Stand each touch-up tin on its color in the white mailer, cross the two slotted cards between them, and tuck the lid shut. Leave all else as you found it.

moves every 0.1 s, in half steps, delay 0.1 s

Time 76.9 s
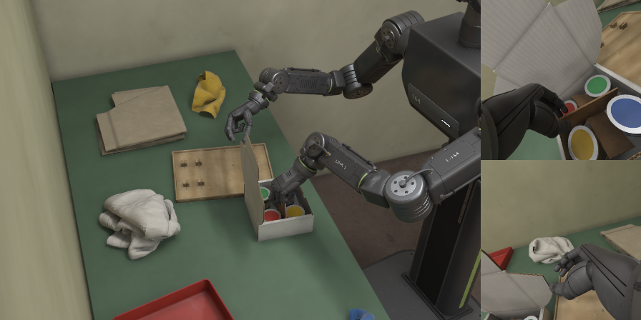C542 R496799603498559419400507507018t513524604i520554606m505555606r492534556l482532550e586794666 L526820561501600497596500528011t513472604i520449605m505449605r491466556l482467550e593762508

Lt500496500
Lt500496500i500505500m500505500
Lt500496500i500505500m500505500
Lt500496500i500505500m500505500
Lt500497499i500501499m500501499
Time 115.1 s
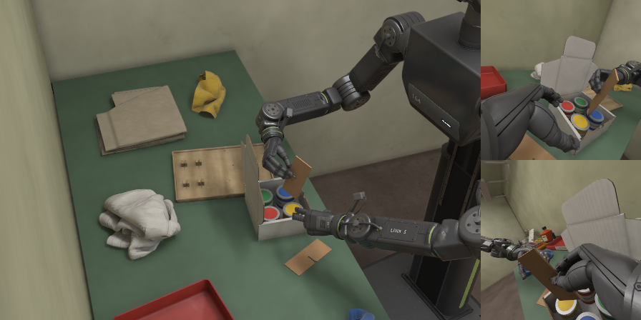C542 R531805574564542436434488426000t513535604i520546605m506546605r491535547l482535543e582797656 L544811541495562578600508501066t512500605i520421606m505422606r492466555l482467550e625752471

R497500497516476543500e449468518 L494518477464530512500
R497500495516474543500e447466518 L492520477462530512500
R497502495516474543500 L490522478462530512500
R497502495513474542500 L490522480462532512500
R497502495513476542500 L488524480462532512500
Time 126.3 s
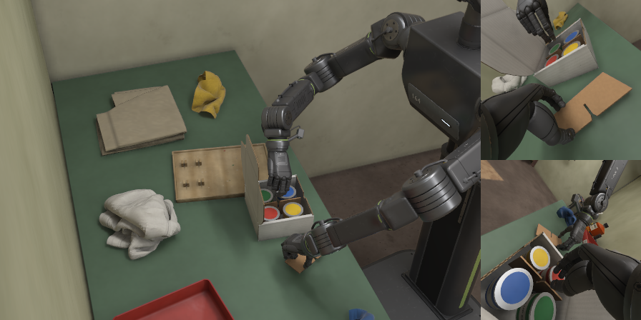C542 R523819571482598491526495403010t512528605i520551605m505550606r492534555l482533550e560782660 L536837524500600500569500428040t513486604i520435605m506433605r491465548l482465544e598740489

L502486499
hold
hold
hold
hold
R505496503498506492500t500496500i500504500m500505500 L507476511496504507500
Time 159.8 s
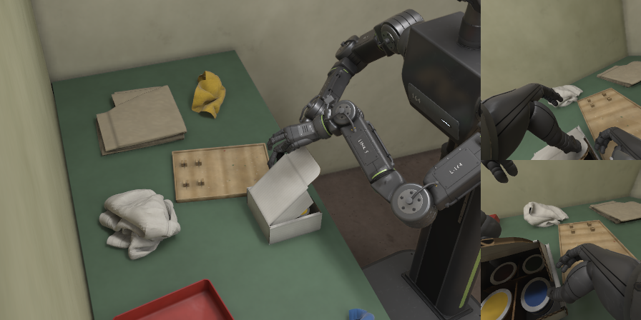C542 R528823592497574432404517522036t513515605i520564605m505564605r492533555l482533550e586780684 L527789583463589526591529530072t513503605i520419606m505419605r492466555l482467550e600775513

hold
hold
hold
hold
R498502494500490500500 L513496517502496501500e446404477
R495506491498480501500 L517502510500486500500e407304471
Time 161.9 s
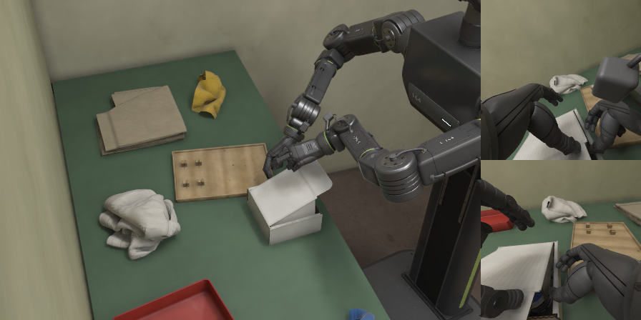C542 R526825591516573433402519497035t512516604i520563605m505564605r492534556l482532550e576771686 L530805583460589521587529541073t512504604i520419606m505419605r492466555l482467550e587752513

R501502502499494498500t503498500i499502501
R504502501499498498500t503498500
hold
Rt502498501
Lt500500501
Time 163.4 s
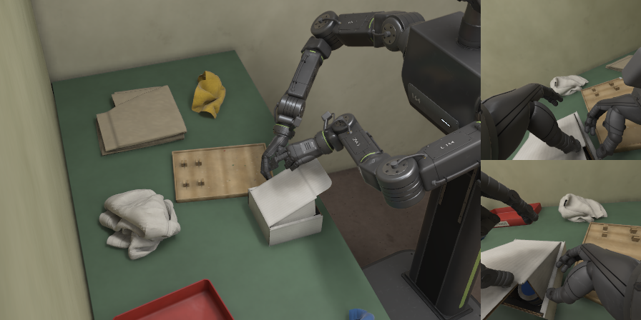C542 R526825591533569436406520474037t513514605i520565605m505564605r492534556l482532550e566762687 L529803582460589521587529541071t513502604i520419606m505419605r492466555l482467550e588754512

L505446495e491460490
L505444495t500501500e484440496
L503448497e482428496
L503454497e485436500
Ri499499500 L503464497e490452501
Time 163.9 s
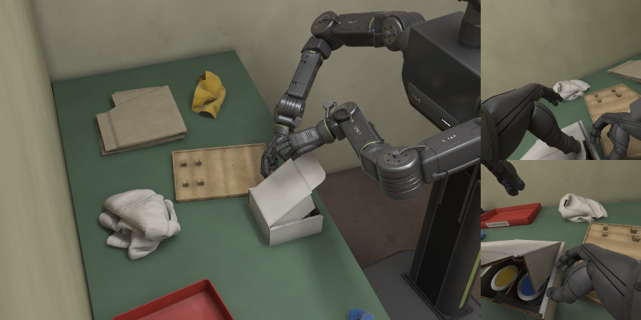C542 R525825591533569436406520473036t513515605i521563605m505564605r492534556l482532550e566762687 L529793582460589521586529541072t513503604i520419606m505419605r492466555l482467550e586746510

Le494470502
hold
hold
L504498499t500499500
hold
hold
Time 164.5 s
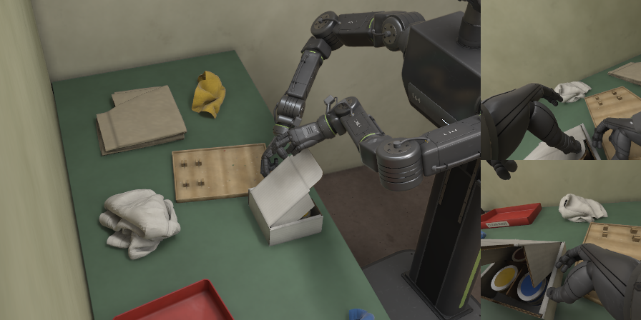C542 R525825591533569436406520473036t513515605i520563605m505564605r492534556l482532550e566762687 L529790581460589521587529541072t513503604i520419606m505419605r492466555l482467550e585739510

R506496498
R506490498
R507488496502504499500
R509488494502512499500i500501500
R512492492504520501500
R514494492504526501500
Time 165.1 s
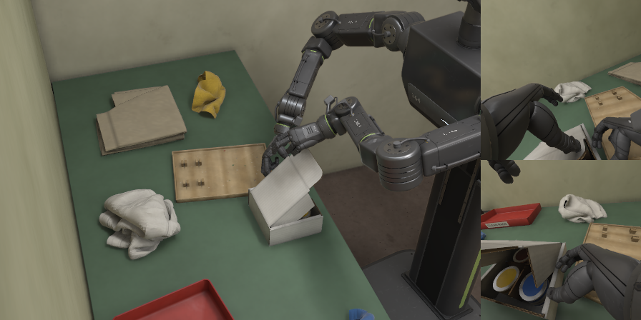C542 R526824591532570436405520475036t513515605i520563605m505564605r492534556l482532550e567762687 L529790581460589521587529541071t513502604i520419606m505419605r492466555l482467550e585739510

R514496490505530503500
R511498489507536502500
R510500489507538502500
R508502490507536504500
R506506492505528503500
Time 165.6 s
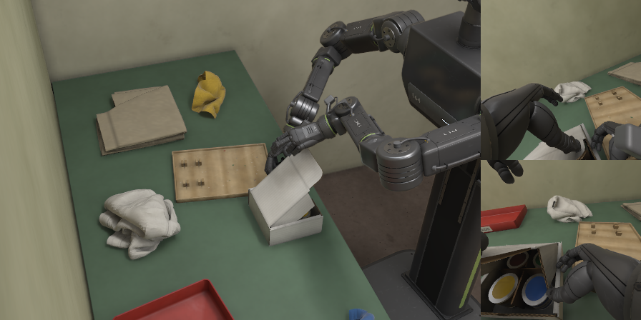C542 R528823589518572433402520496036t513515605i520564605m505564605r492534556l482532550e575771686 L529790581460589521587529541071t513502604i520419606m505419605r492466555l482467550e585739510

R505512495
hold
R503510497m499500501 Lt500501500
hold
hold
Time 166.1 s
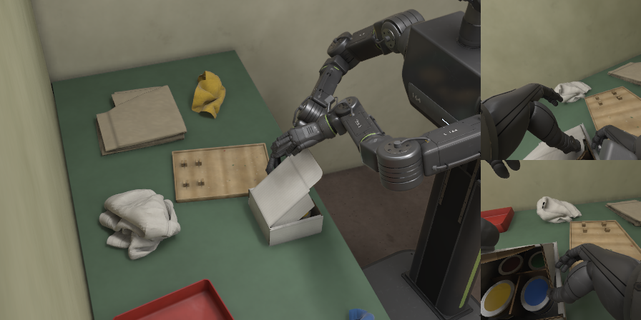C542 R528824588508574433402518509036t513515605i520563605m505564605r492534556l482532550e580778683 L529789581460589521587529541071t513502604i520419606m505419605r492466555l482467550e585739510

L507502496500504500500
L512504492500506500500
L517510493
L518514497
L519522503t499502500
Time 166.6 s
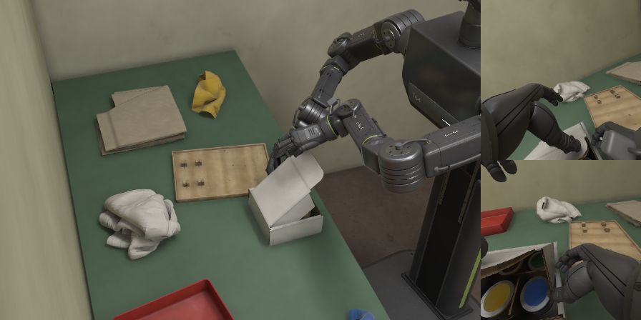C542 R528824588508574433402518509035t513515605i520563605m505564606r492534556l482532550e580778683 L531791581461589522588529539071t513502604i520419606m505419605r492466555l482467550e586740509

Ri499502501 L522530504
L520540505
L515550502e502528508
Ri498503500 L506556500e503530510
Rt504500500 L497556497e503528510
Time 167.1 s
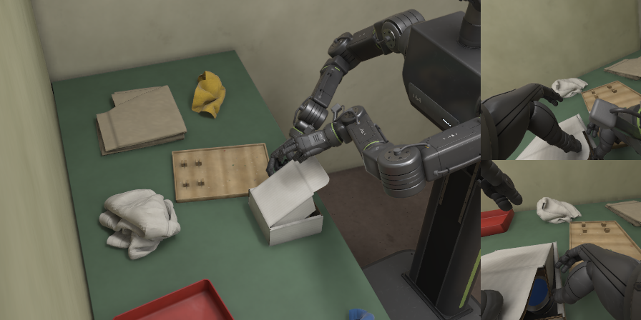C542 R528824588507574433402518509036t509515604i521563606m505564606r492534556l482532550e580778683 L534797582461589522588529538072t514503605i520419606m505419605r492466555l482467550e586744509

Rt506500500 L485548492e503522505
R503506497501498498500t506500500 L477534490t498501500
R503506497501492498500t507499500 L477524490
R502504499501486498500t507498500 L483518492t498500500
R500504500501486498500t507497501 Lt498499500
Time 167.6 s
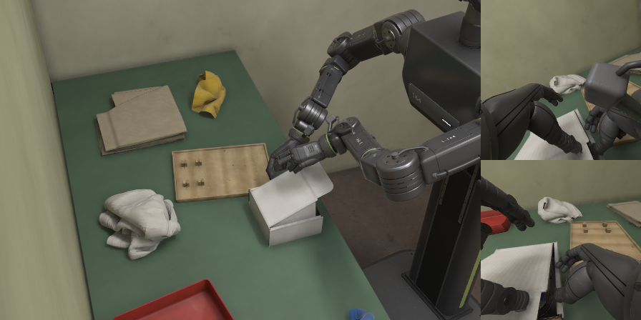C542 R528824588509574433402518507033t510517604i520563605m505564606r492534556l482532550e580778683 L531805580461589522588529538074t513505605i520419606m505419605r492466555l482467550e587748510

Rt507497501i498504501 Lt498498500
Rt505497501 Lt499498499
L502500499
R504504499
Rt502497500i499504500
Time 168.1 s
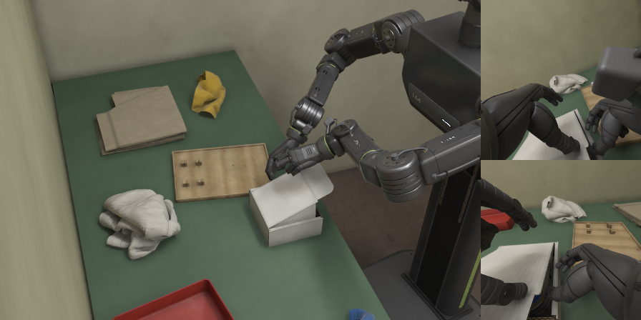C542 R528825588513574434402518502035t515516605i520563606m505564606r492534556l482532550e577775684 L530806580461589522588529538071t512502604i520419606m505419605r492466555l482467550e587749511

R504500499
R504494499t501497500 Lt500501500
R502490506496500499500 L503496497500502500500
R498486515488500501500t500497500i500501500e499474521 L507490494
R494488522476500504500t500492500i501504500m500506500 L506480490501504502500t501501501
R494492524467500507500t500485500i501509500m500512500 L499468490
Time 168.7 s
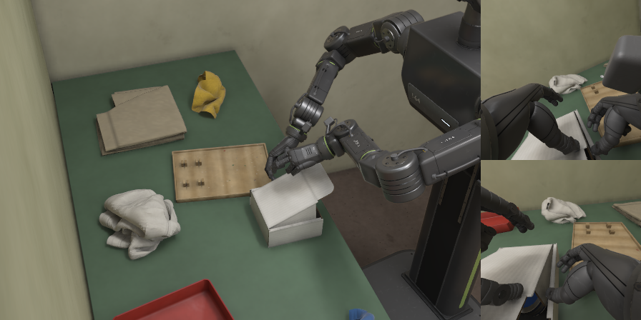C542 R527823590513572431402518501039t514513605i519567606m505564606r492534556l482532550e577774686 L530806580461589522588529538071t512502604i520419606m505419605r492466555l482467550e587748510

R493494521459500509500t499484500i501514500m500516500 L489458490t501501500
R493496514455500508500t498485499i500516499m500517499 L481450491t501501500e495464491
R494498510455500508500t499489498i500513498m500515499 L479444491500500500500e494460493
R494500508455500508500i500507499 L486440493t500501500e495458491
R495500505459500509500i500504499 L497442497e497466495
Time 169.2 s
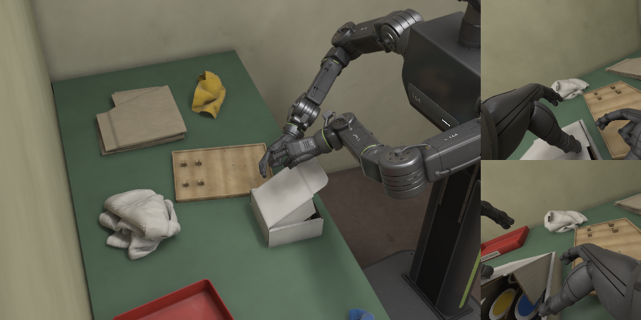C542 R525822593510550414401513496080t513492604i520587605m505587605r492534556l482532550e583772689 L527797578461589523588529537072t513503605i520419606m505419605r492466555l482467550e587743507

R497500503467500507500t500498500 L513448503t500499500e497470497
R500498500477500506500 L524462506
R502498499486500504500 L529476507
L527490507
hold
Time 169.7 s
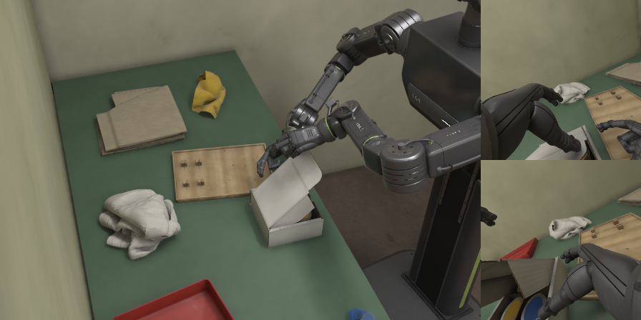C542 R524821593508533406401508494080t513489603i520589604m505590605r492534556l482532550e587776688 L529789579461589523588529537071t513502605i520419606m505419605r492466555l482467550e587738506

R502500499 Lt499501500
hold
hold
Lt500502499
hold
Ri499500500m500494501
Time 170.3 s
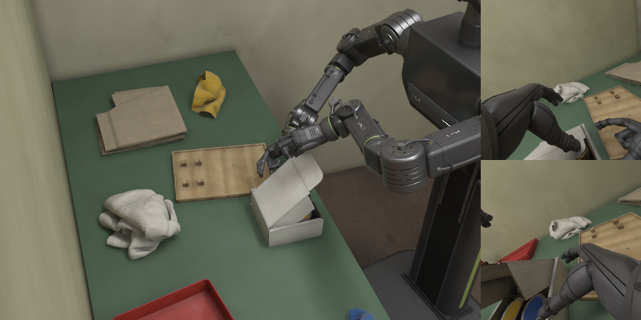C542 R524822593508533406401508494080t513489603i520589604m505590605r492534556l482532550e588777688 L531789579461589523588529537071t513502605i520419606m505419605r492466555l482467550e587738506

Ri497500500m499472496
Ri495500500m499453478 Lt500502500
Ri495499500m500457463
Ri496499500m500477467
Ri498500500m501494479
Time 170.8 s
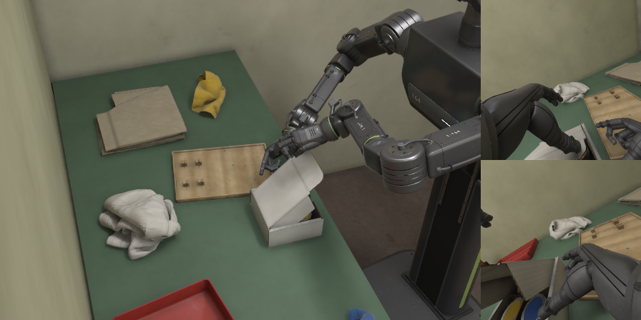C542 R524822593508533406401508494062t513489603i515589604m504539577r492534556l482532550e588777688 L531789579461589523588529537072t513503604i520419606m505419605r492466555l482467550e587738506

Ri499500500m501498493
Rm500500496
Rt499503501i499497501m500500498
R508498498500502500500t500508501i500492501
R511498495500504500500t500511501i500489501
R512500491t500511500i500488500
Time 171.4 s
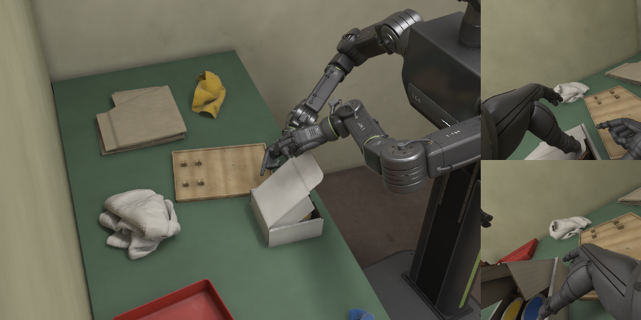C542 R524821593508533406400508494056t513492604i513585605m505537563r492534556l482532550e588777688 L531789579461589523588529537072t513503604i520419606m505419605r492466555l482467550e587738506

R511500487500504500500t500505501i500496501
R509500481t500516500i500485500m500500498r500500498l500501499
R510502477t500503500i500498500m500499500r500500499l500501500
R511504472t501513499i501488499m500500499r500500499l500500499
R511506472t500495499i500506499m500500501r500500501l501500501
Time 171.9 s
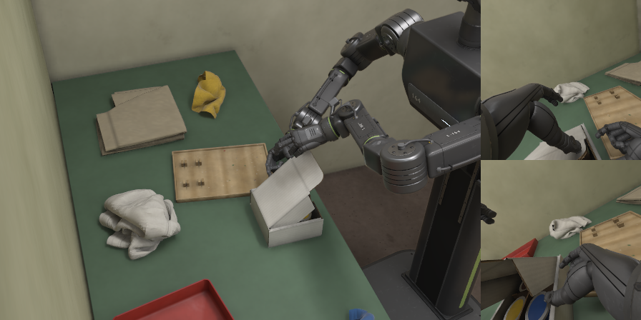C542 R526822590506533406400508497030t513510605i513568606m505537562r492534555l482533549e591780686 L531789579461589523588529537072t513504604i520419606m505419605r492466555l482467550e587738506

R510508475i500505500 Lt499500500
R509508479t499493500
R508506483
R506506490
R503508495
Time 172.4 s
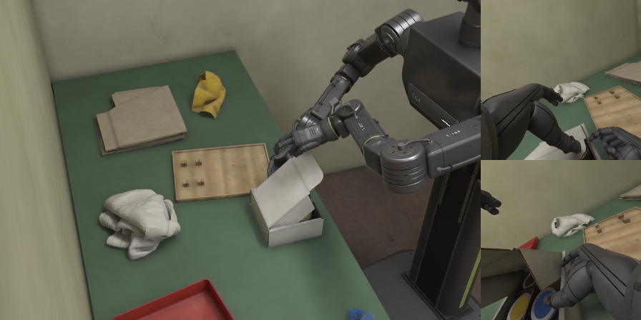C542 R527824586506533406400508497037t513505604i513573606m505537562r492534556l482533550e592784682 L531789579461589523588529537072t512503605i520419606m505419605r492466555l482467550e587738506

R502508499 Lt501500500
R502506499
hold
hold
Ri498501499
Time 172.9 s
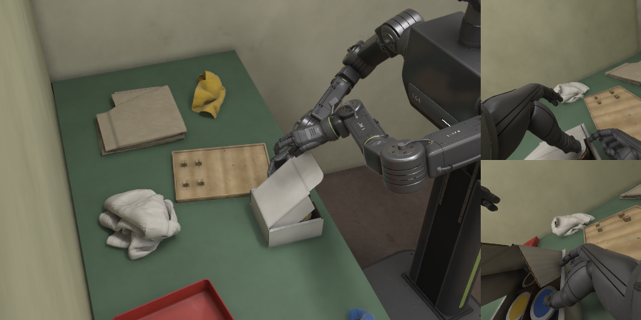C542 R527825585506533406400508497037t512505605i514573606m505537562r492534556l482533550e592784682 L531789579461589523588529537072t513503605i520419606m505419605r492466555l482467550e587738506

hold
Ri497501499
R504498499 L503498497
R504494499i497501500 L505498495500504500500
R499494498i497501500 L507498494
R493494498 L507500496500504500500
R491500496500502500500 L508502498
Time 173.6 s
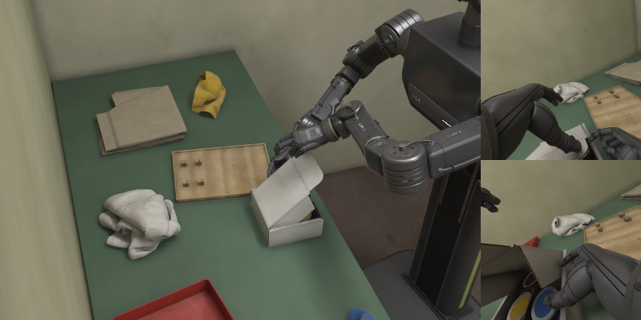C542 R527824585506533406400508497037t512505605i512573605m505537562r492534556l482533550e592784682 L531789579461589523589529535072t513503605i520419606m505419605r492466555l482467550e587738505

R493506498 L510506499t499500500
R497510497 L513510501
Ri499503500 L518514504
L518518504
Ri498505500 L518522504
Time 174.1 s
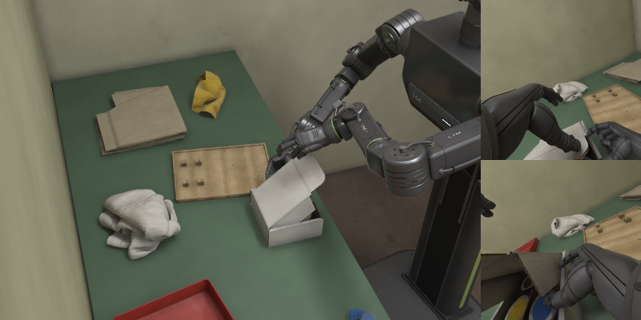C542 R526825585505532406400507497036t512505605i513571605m505537562r492534556l482533550e591785681 L533791579461589524589529535071t513502605i520419606m505419605r492466555l482467550e587739505

L515524502e500514506
Ri497506500 L515526502t499502500e500512506
L513528503
Ri496506499 L511532503t499502499
Ri497504499 L509528502
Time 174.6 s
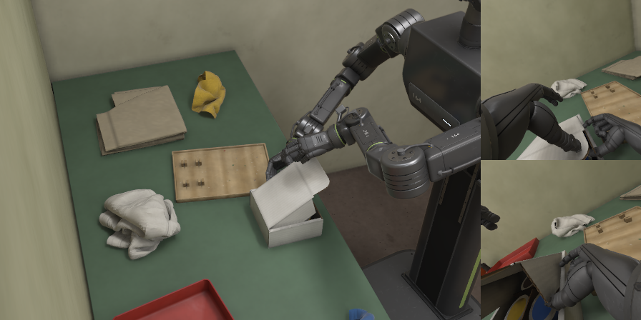C542 R526825585505532405400507497037t510505604i514572606m505537562r492534556l482533550e592785680 L536796580461589524589529535071t513503605i520419606m505419605r492466555l482467550e587742506

Rt504506500i499497499m500500499r500500499l500500499 L506520500
Rt505512500i499490499m500500497r500500497l500500498
Rt505513500i499488500
Rt505508500i498492500m500500497l500500498
Rt505503500i498497500m500500497r500500498l500500498
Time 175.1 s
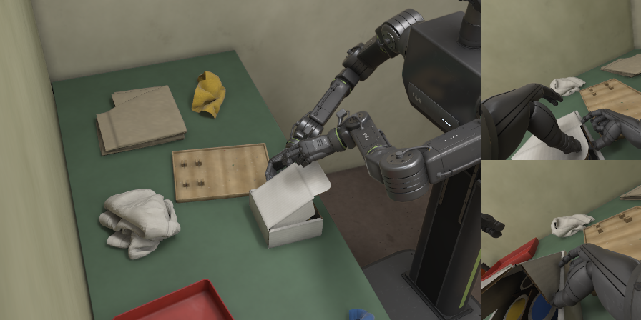C542 R526825585504532406400507498031t508509604i515569606m505537560r492534553l482533548e592785680 L537798580462589524589529535071t513503604i520419606m505419605r492466555l482467550e588744507

Rt505500500i498499499r500500498 L502504499
Rt505499501i498500500m500500498r500501498l500501498 L506514500t498502500
Ri498501500m501500500r500501499l500501500 L511524503
Rt505500501m500500501r500501501l500500501 L511534503e501520510
Rt505500500i497502500m500500502r500500502 L506540500e501522510
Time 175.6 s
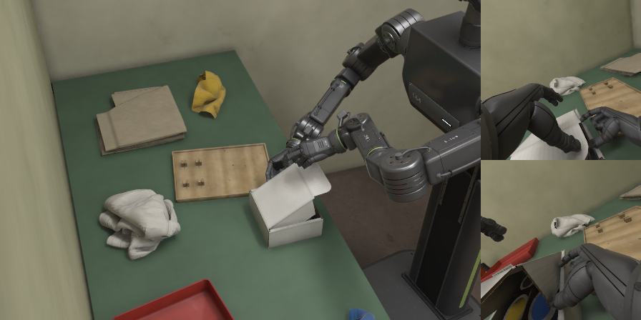C542 R526825585505532406400507498034t507507604i516570606m506537557r492534551l482534546e592785680 L538801580462589524589529535070t513502605i520419606m505419605r492466555l482467550e588745507

Rm500500502l501499502 L499542498e501520510
Rm500500502r500500502 L495542495
Rm500500502 L484534494t498504499
Rr500500501l500500501 L477526492
Rt505500500i497502499 L475520490
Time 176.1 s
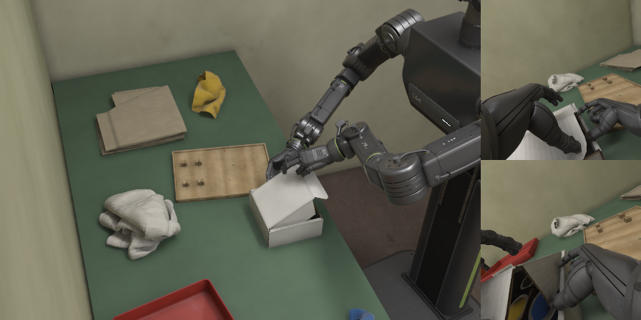C542 R526825585505532406400507498034t507507604i515570606m505537560r492534554l482533548e592786680 L536808580462589524589529535073t512504604i520419606m505419605r492466555l482467550e588749508

Rm500500501 L477514490t499500500
L481512491t499498500
L486508493501498502500
Rt504499501r500500501 L491506496t499496501
Ri498502500 Lt498495501
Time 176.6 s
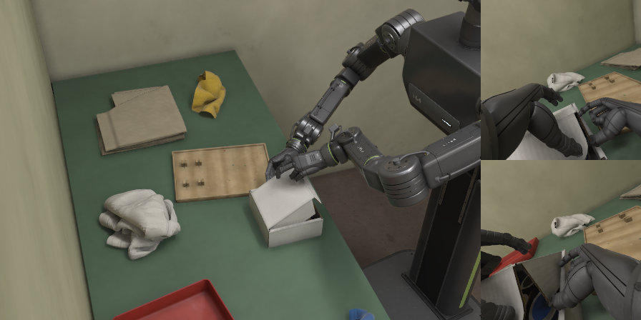C542 R526825584505532406400507497034t509507604i515571605m505537561r492534554l482533549e591785680 L533810579462589524589529535076t513507603i520419606m505419605r492466555l482467550e588750509

Lt499494501
Lt499493501
Lt499493501
Lr499500501
Lt499493502
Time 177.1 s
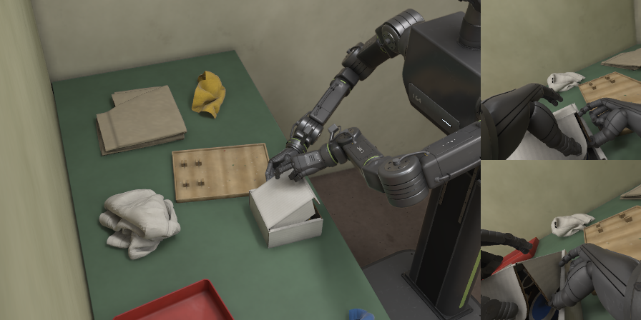C542 R526825584505532406400507497035t509506604i515571605m505537561r492534555l482533549e591785680 L532811579462589524589529535074t512506604i520419606m505419605r492466555l482467550e588751509

Lt499492502
R500502500501494498500 L499502496
R499502502501482498500 L497506497t500492501r500500501
R496502507501472498500 L495508495t500492501
R494502510501466498500 L493508496
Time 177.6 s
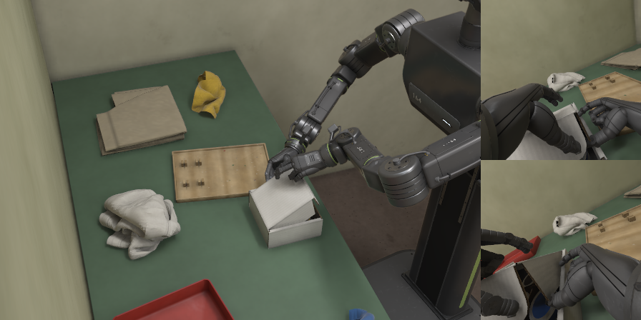C542 R526825584510532406401507492036t510506605i515573605m505537561r492534555l482533549e588784681 L532811579462589524589529535072t512504605i520419606m505419605r491466555l482467550e588751509

R493504514501466498500 L493508496r501501501
R493504514502466499500t502503500i497495500r500500499 L493508496
R495504514502472499500t502506500i497491500m500500498r500500498l500500499 L495508497
R497504511502482501500t501508500i497490500m500500497l500500498 L495512497r500500502e498502507
R500504508t501506500r500500498 L497516497t500493501
